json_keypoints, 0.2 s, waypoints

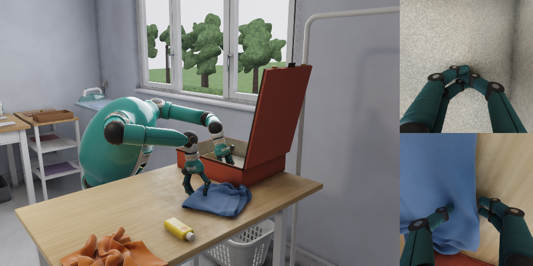R 526 -347 26, 16 -3 -99, -97 20 -16, 45, tips 0 -31 146, 12 31 147, -12 31 147. L 598 -64 18, 32 -18 -93, -49 -87 0, 0, tips 0 -5 139, 12 -2 145, -12 11 137. Base. Camera 909 -1606 624, -27 93 -25, 96 28 -1
{"right": {"points": [506.6, -343.1, 144.8, 557.3, -353.5, 31.8, 494.5, -340.8, 21.1], "thumb": [0.0, -31.4, 145.7], "index": [11.5, 30.7, 147.0], "middle": [-11.5, 30.6, 146.9]}, "left": {"points": [559.1, -42.5, 129.6, 593.0, -73.1, 18.2, 602.8, -55.7, 18.2], "thumb": [0.0, -4.7, 139.1], "index": [11.5, -1.9, 145.0], "middle": [-11.5, 10.5, 136.8]}, "base": [0.0, 0.0, 0.000]}

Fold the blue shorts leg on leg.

{"right": {"points": [508.5, -342.6, 140.8, 559.1, -353.2, 27.7, 495.8, -340.5, 17.1], "thumb": [0.0, -31.9, 145.2], "index": [11.5, 31.0, 146.6], "middle": [-11.5, 30.6, 146.2]}, "left": {"points": [559.9, -41.0, 108.3, 592.1, -69.9, -4.1, 602.2, -51.9, -3.9], "thumb": [0.0, -0.7, 143.1], "index": [11.5, -0.9, 145.0], "middle": [-11.5, 1.4, 143.9]}}
